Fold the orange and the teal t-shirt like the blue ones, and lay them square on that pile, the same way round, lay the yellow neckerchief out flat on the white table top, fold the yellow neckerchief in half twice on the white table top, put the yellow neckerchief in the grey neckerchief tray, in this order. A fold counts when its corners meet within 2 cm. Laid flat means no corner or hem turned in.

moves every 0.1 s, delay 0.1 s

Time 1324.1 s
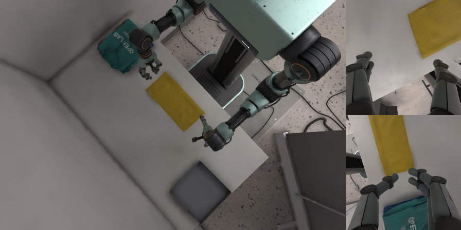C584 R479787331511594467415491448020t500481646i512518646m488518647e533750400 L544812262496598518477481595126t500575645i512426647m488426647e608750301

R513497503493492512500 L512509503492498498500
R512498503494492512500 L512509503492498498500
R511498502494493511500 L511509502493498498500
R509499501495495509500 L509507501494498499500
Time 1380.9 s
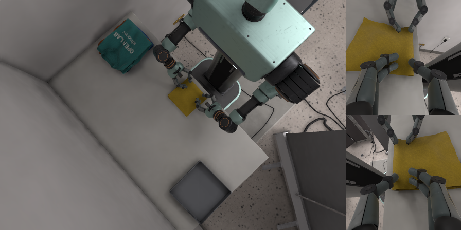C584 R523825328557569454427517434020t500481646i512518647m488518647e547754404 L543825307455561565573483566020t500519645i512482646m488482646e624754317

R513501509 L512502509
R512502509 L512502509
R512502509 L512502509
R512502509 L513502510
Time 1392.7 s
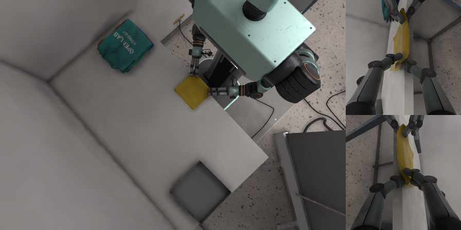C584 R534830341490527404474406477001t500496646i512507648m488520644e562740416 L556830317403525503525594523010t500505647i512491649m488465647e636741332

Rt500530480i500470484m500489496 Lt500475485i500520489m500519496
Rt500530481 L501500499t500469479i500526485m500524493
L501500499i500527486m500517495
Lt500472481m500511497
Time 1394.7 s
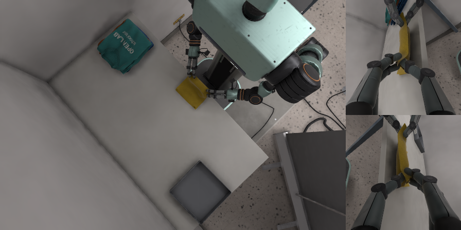C584 R530818337496538407463414466000t500497646i512509650m488519644e568731422 L552819313407534515537587534000t500500645i512489648m488485642e642735335

R491485491504499494500t500525483i500471485m500491497 L492486490506502495500
R490486491504499494500t500527481i500469483m500490496 L491487490506501495500
R490487491504499494500t500528480i500468482m500490496 L491487489506501496500
R490487490504499494500 L491487489506502496500
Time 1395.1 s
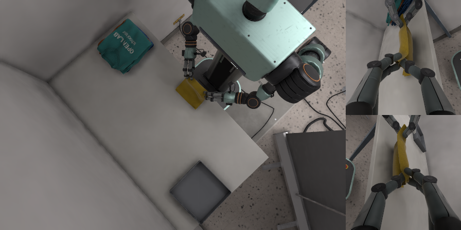C584 R526812334501543410456419461000t500498646i512509650m488515643e568730423 L548813310410539520544581540000t500500645i512489648m488486643e644734335

R491487490504499494500m500492497 L491487490505502496500
R490486490504499495500 L491487489505502496500
R490487490504499495500m500493497 L491488489505501496500
R490486490504499495500 L491487489505501496500
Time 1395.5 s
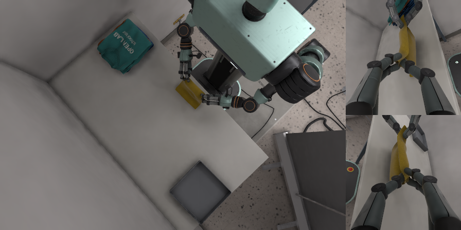C584 R521807330506548413450425455000t500498645i512509649m488514643e567730423 L543807305413542525549575545000t500500645i512489648m488486643e643735333

R491487490503499495500 L491487490504501496500
R491486490503499496500 L491486490504501497500
R491487490503499496500i500468483 L492487490504500497500
R491486490503500496500 L492487489504501497500
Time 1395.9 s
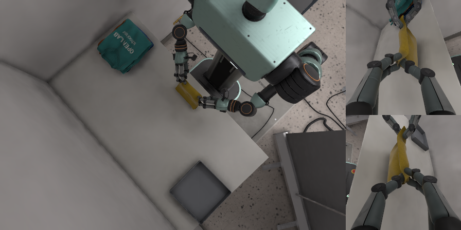C584 R517801325510552415446431451000t500498645i512509649m488514643e565733422 L539801301416546529554569549000t500500645i512489648m488486643e642738331

R491487490503500497500 L491487489503501497500
R491487490503499497500 L491487489503501497500
R491487490502499496500 L491487489504500497500
R490487489502499497500 L491487489503500497500
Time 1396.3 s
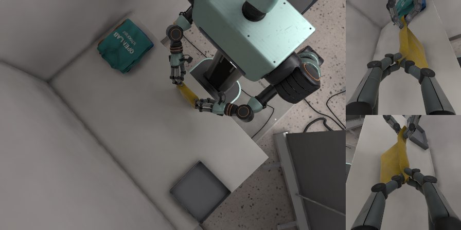C584 R512795322513555418443436448000t500498645i512509649m488514643e562737420 L534796297418548532557564552000t500500645i512489648m488486643e640741328

R491488489502500498500 L491488490502500497500
R491487489502500498500 L491488489501500498500
R491488489503500498500 L491488488501500498500
R491489489503500498500 L491489489501500498500
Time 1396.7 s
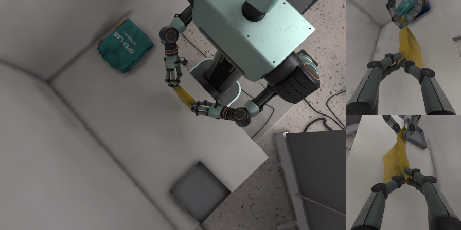C584 R507790317515557419440440447000t500499645i512509649m488514643e559742417 L529790293420550533560559554000t500500645i512489648m488486643e636745326

R491489488502500498500 L490489488502499497500
R490489488502500498500 L490489488501499497500
R490490488502499499500 L490490488501500497500
R490491488502499499500 L489491488501500497500
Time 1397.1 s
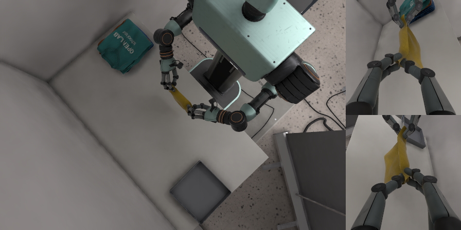C584 R502785313516559421438444445000t500499645i512509649m488514643e554747412 L525785289422553533561556556000t500500645i512489648m488486643e631749323

R489492487503500498500 L489492487501500497500
R489492486 L489493487501499497500
R489493486502500499500 L489493487
R491495489502500499500 L490494488500500498500
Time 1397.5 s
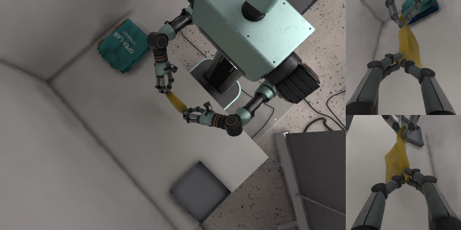C584 R497781308517562423436447444000t500499645i512509649m488514643e548752405 L519782284424556533563552557000t500500645i512489648m488486643e624753319

R494497491502500499500 L493497491500500498500
R497498494 L496498494
R500499496501499500500 L500499496
hold
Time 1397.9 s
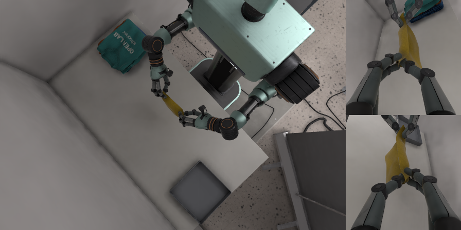C584 R493779304518563424435450443000t500499645i512509649m488514643e544756400 L515780280425558532564550558000t500500645i512489648m488486643e618756316

hold
L502502499
hold
hold
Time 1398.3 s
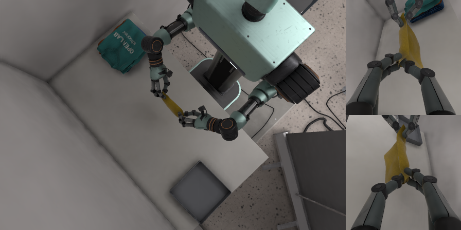C584 R493779304518563425435450442000t500499645i512509649m488514643e544756399 L515779280425558532564550558000t500500645i512489648m488486643e618756316

hold
L503501499
hold
hold
hold
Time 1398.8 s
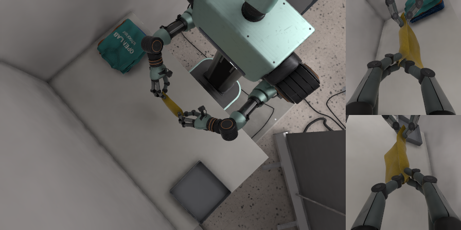C584 R492779304518563425435450442000t500499645i512509649m488514643e544756399 L515780280425558532564550558000t500500645i512489648m488486643e618756315

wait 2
B500500504
B500498513
B501496526
B501494539
B502493552
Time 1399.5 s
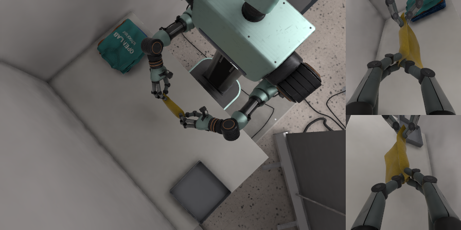C584 R494779302520563425437450440000t500499645i512509649m488514643e542756399 L517779278424558530562550560000t500500645i512489648m488486643e618756318

B502492560
B503490568
R503502498 B502489577
B501489580
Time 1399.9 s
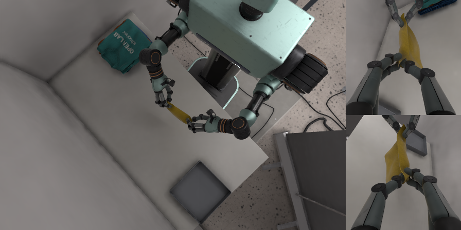C584 R499779292532563430448450431000t500499645i512509649m488514643e531756394 L525779272420558517551551570000t500500645i512489648m488486642e620757326

B501489581
R507502493 B503489581
B504489579
B504490574
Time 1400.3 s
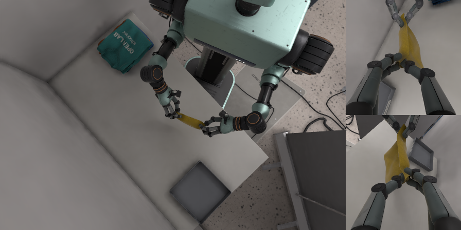C584 R511779279548563439466450421000t500499645i512509649m488513643e520757383 L541779267418558498533550580000t500500645i512489648m488486642e622757338

R500503498 L499502498 B503491566
L495502496501500499500 B502491558
R495504495 Lt500477484i500528487m500502499 B502492548
Rt500527481i500469483 Lt500482489i500523490m500497501 B502494538
